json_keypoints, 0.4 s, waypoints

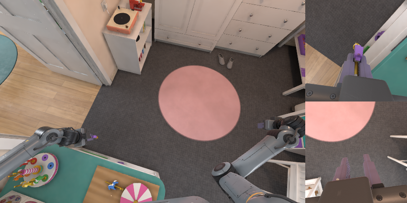R 279 -660 234, 13 -22 -97, -29 -94 18, 30. L 329 386 129, 7 -10 -99, -99 -12 -6, 12. Base. Head -6 69. Camera 216 -5 960, 36 -4 -93, -10 -100 0
{"right": {"points": [262.8, -633.6, 349.5, 286.1, -636.8, 229.2, 271.6, -684.0, 238.1]}, "left": {"points": [320.0, 397.3, 248.3, 312.8, 384.0, 128.1, 344.7, 387.8, 130.1]}, "base": [0.0, 0.0, 0.000], "head": [-0.098, 1.200]}

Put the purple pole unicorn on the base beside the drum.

{"right": {"points": [262.8, -633.2, 348.5, 286.1, -636.5, 228.1, 271.5, -683.7, 237.1]}, "left": {"points": [332.6, 473.4, 246.6, 336.4, 453.6, 127.9, 349.8, 468.4, 127.5]}, "base": [0.0, 0.0, -0.001]}
